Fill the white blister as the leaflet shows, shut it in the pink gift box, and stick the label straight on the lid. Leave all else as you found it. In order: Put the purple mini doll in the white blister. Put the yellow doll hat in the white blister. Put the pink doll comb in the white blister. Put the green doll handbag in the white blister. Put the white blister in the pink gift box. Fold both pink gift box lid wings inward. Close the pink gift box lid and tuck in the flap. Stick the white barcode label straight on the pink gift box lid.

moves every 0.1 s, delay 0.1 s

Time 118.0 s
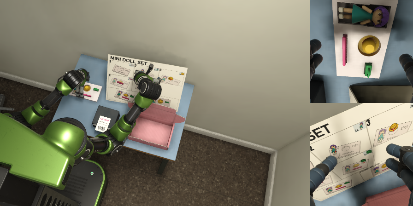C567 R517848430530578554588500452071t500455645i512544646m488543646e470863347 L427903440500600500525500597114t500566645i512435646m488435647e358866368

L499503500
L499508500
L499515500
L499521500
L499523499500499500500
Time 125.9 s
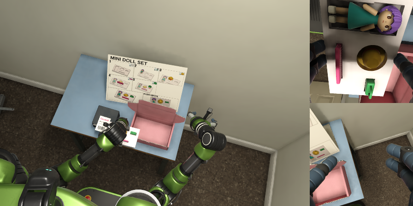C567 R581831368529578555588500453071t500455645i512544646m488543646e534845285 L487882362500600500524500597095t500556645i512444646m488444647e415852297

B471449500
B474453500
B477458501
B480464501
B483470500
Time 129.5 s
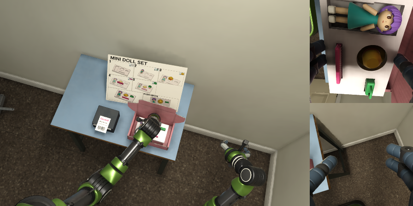C567 R612831337529579555588500453071t500455645i512544646m488543646e566845253 L522893376500600501527499596095t500556645i512444646m488444647e463840292

L501516508500501500500
L500520505
L499522503
L499523501
L499524500
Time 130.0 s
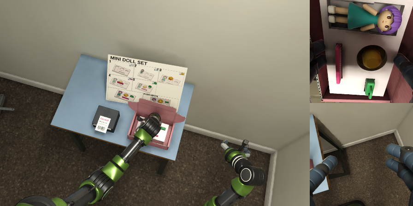C567 R612831337529578555588500453071t500455645i512544646m488543646e566845253 L523901379499600500527500596095t500556645i512444646m488444647e464839294

L499523499
L498522499
L498520498
L498514499
L499509499
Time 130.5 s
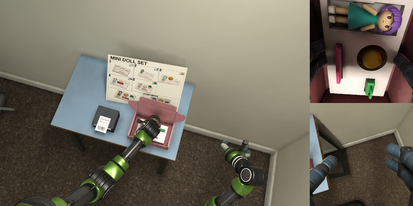C567 R612831337529578555588500453071t500455645i512544646m488543646e566845253 L523910379499600501527500596095t500556645i512444646m488444647e465837296

L499505499
hold
hold
hold
Rt500505500i500495500m500496500 Lt500488501i500510501m500509501
Rt500512500i500488500m500488500 Lt500496500i500503500m500503500
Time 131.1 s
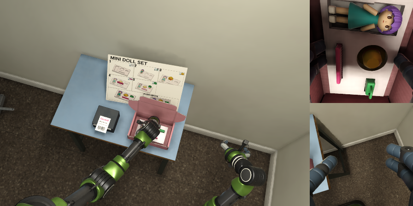C567 R612831337529578555588500453071t500455645i512544646m488543646e566845253 L523913379500600501527499596095t500556645i512444646m488444647e465837296

Rt500512500i500488500m500488500 Lt500501500i500499500m500499500
Rt500512500i500488500m500488500 Lt500502500i500498500m500498500
Rt500511500i500488500m500488500 Lt500502500i500497500m500497500
Rt500503500i500498500m500498500
Rt500502500i500498500m500498500 Lm500497500
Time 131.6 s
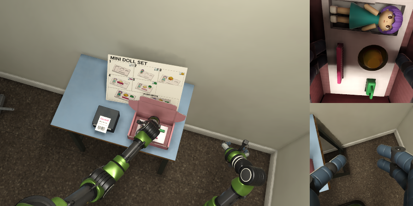C567 R612831337529579555588500453041t500471645i512529646m488529647e566845253 L523913379499600501527499596098t500559645i512444647m488443647e465837296

Rt500501500i500499500m500499500 Li500497499
Rt500505499i500496499m500495499 Lm500497499
Rt500501500i500500501m500499500 Li500496499m500497499
Rt500503500i500498500m500498500 Lm500496499
Rt500501501i500498501m500498501
Rt500502500i500498500m500498500 Li500495499
Rt500500501i500498500 Lm500495499
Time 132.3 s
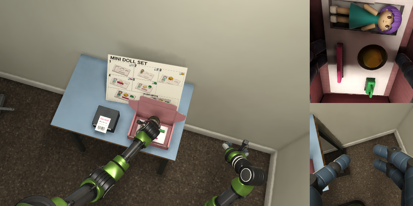C567 R612831337529578555588500453031t500476645i512524647m488524647e566845253 L523913379500600501527499596099t500559645i512443647m488442647e465837296

Rt500499500 Li500495499
Rt500499500 Li500495499
Lt500501500i500495499
L498498499i500495499
Rt500501500 L498495499m500495499
L498489499i500495499
L499481500
L499473500m500497499
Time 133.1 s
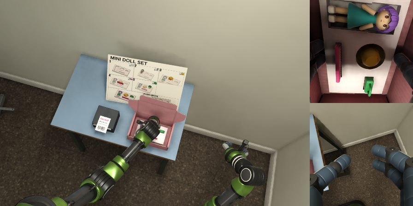C567 R612831337529579555588500453030t500476646i512523647m488523646e566845253 L523912379499600501527499596101t500558646i512440646m488440647e465838295

L498467499i500498499m500498499
L497463499499498499500t500504499m500499499
L494461499498496498500t500498500i500503500m500503500
L489460501495491496500t500489499i500513500m500512500
L482461502492485494500t500489500i500514501m500513501
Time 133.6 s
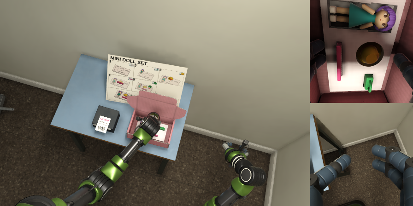C567 R612831337529578555588500453030t500476646i512523647m488523646e566845253 L522897379501600500525500597099t500556646i512441646m488441646e463839294

L475464503489477492500t500489499i500513500m500513500
L470466504487471490500t500488500i500513500m500512500
L468469505486467489500t500488500i500512500m500512500
L469472506486465488500t500488500i500512500m500512500
R497500501500499500500 L471476507487465488500t500488500i500512500m500512500
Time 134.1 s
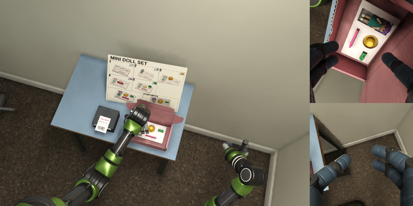C567 R612831337529579555588500453030t500476646i512523647m488523646e566845253 L512882380518597487488515598059t500537645i512461646m488460647e459839297

R495502504500497500500 L473479508488464488500t500488500i500512500m500512500
R490506509500494500500 L475483508488464487500t500495500i500511500m500512500
R486510513499492500500 L477486509488464487500t500496500i500505500m500505500
R483513518499489500500 L479489510488464487500t500499500i500501500
R480515521499487500500 L481491511488464487500t500494499i500503499m500503499
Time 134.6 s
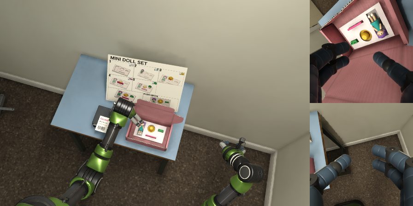C567 R610833340526579556591500458030t500476646i512523647m488523646e566845254 L502875383543590487449536578034t500526645i512475646m488475647e453839300

R479516523499486501500 L483493511487464487500t500499500i500502500m500502500
R478517523499486501500 L485494512487464487500t500496499i500504499m500504499
R478517523499486501500 L486495512487464488500t500501500i500500501m500501500
R478517523499486500500 L488496512487464488500
R479517523499486500500 L489497512486464488500t500502501
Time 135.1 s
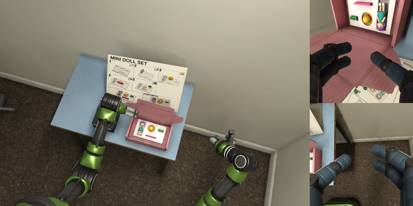C567 R599841351513580559598500479030t500476646i512523647m488523646e564844258 L495871389564576503426561529028t500522645i512477646m488478646e447840302

R479517524498486500500 L490497512486464487500
R479517524498486501500 L492497512485464487500
R478516524499486501500 L493497512484465488500
R478517523499486501500 L494497512483466488500
R478517523499486501500 L495496512483466489500
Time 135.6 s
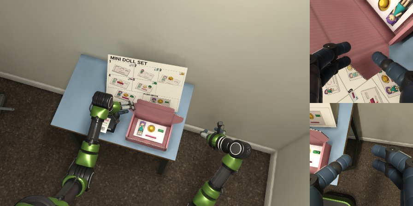C567 R590849361500582558600501500030t500476646i512523647m488523646e564842264 L492870395571566525438575477030t500524646i512477647m488477646e444840302

R479517523499486501500 L495496512482466489500
R479517524499486500500 L497496511480467489500
R479516524499486500500 L497496511479467489500
R478516524499486500500 L498497511478468490500
R478517523499486501500 L499497510476469491500
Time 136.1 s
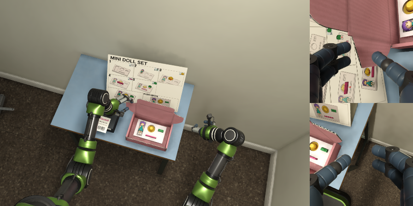C567 R580857371487583555598501520030t500476646i512523647m488523646e564838271 L490868400565564542475570433030t500524646i512477647m488477646e442838305

R478517523499486501500 L500497510475470491500
R479517523499486501500 L500497510473471492500
R479516523499486500500 L500498509472472493500
R480515522499487500500 L501498509470474494500
R482513520499489500500 L502499508469476495500
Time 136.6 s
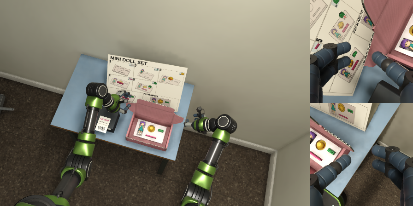C567 R570864382475583549591503541030t500476646i512523647m488523646e565831282 L490868405555572542518539410030t500524646i512477647m488477646e442834312

R487510514499492500500 L502500507470479497500
R491506509499494500500 L502500506473483498500
L502499504479487498500
L501499502486492499500
R499499499 L500499500492496499500
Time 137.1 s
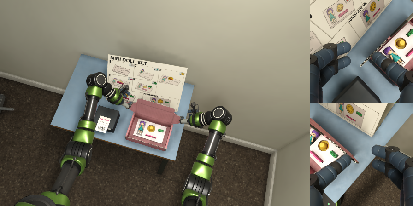C567 R565868387470584545587504550030t500476646i512523647m488523646e565824290 L491869408550583525545500410030t500524646i512477647m488477646e442823323

L500499499497498500500
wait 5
R500499499
hold
hold
R498500498 L499499497
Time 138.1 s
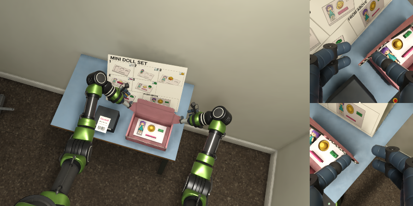C567 R565868387470584545587504550030t500476646i512523647m488523646e565824290 L491869408549584523547496412030t500524646i512477647m488477646e442821325

R495501497 L499500496
R490504497 L499503493
R485507498 L501506491499500500500
R481512500500501500500 L507511490
R480515502500503500500 L512514491499498500500
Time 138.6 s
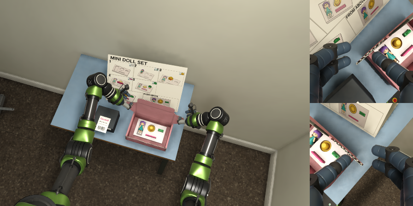C567 R563870387470584545587504550030t500476646i512523647m488523646e563826289 L491870407549584522547496412030t500524646i512477647m488477646e442823324

R482514503500508500500 L514514492500492501500
R485511502500515499500 L513511493500485501500
R489506499499523499500 L509506493500478502500
R492501496497528498500 L505501492500472503500
R493498494496531498500 L502498491499469504500
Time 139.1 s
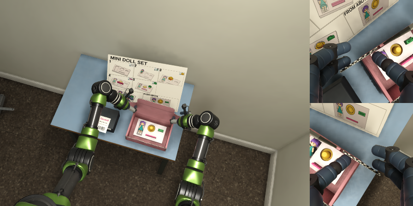C567 R556875388481585549595503532030t500476646i512523647m488523646e558832284 L496875404543585530563496422030t500524646i512477647m488477646e444829317

R494498494495533498500 L501498491497467504500
R493498494495533499500m500499500 L502498492496467504500m500501500
R493498495495533499500t500499500 L503498492496467504500
R492498495495533499500 L503498491496467504500
R491498496495534499500m500497499 L504498491496467504500m500503500
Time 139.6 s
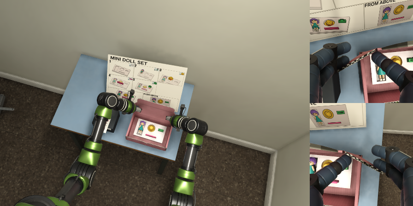C567 R554875385506589545599501484030t500477645i512523647m488525647e550840274 L497875402519589541592498460030t500523645i512477647m488475647e446838304

R490498496495533500500 L506498490496467504500t500501500m500504499
R488498496496532500500m500496499 L508498490497468503500
R486498497497528500500 L510498490498471502500t500502500
R484498498498523500500t500498501 L511498489499476501500m500504499
R486498499499516500500m500495499 L511499491499484501500t500503501
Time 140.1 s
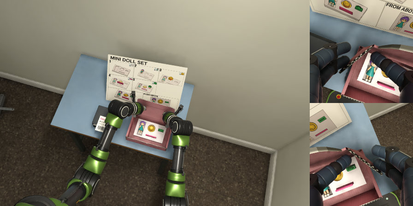C567 R550875384525592531581498442030t500476645i512523647m488525647e543842271 L499875398496592539600502506029t500522645i512477647m488476647e450841298

R489499499500510500500t500499500 L508499493500491501500t500503501m500505499
L505499495500496500500t500504501m500505498
Rt500501500m500494499 L503499497500498500500
hold
Rm500494498
